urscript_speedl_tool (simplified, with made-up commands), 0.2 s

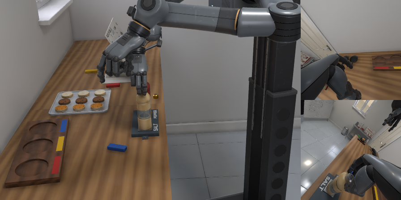R -63 577 1403, -1 100 1, -2 1 -100, 28, tips 17 24 123, 26 69 125, 6 69 125, -13 41 64. L -120 388 1058, -12 98 17, 77 -1 63, 46, tips 17 -4 124, 27 -88 125, 6 -44 75, -13 -40 66. Base. Camera 1610, -2 41 91, 100 6 0

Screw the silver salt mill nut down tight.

right: speedl(in_tool([-0.001, -0.002, 0.002, -0.01, -0.01, -1.87]), a=5)
right: rq_move(180)
right: set_thumb([0.000, 0.000, 0.000])
right: set_index([0.000, 0.000, 0.000])
right: set_middle([0.000, 0.000, 0.000])
right: set_ring([0.000, -0.002, 0.005])
left: speedl(in_tool([0.000, 0.000, 0.000, 0.00, 0.00, 0.00]), a=5)
left: rq_move(134)
left: set_thumb([0.000, 0.000, 0.000])
left: set_index([0.000, 0.000, 0.000])
left: set_middle([0.000, 0.000, 0.000])
left: set_ring([0.000, 0.000, 0.000])
set_base([0.000, 0.000, 0.00])
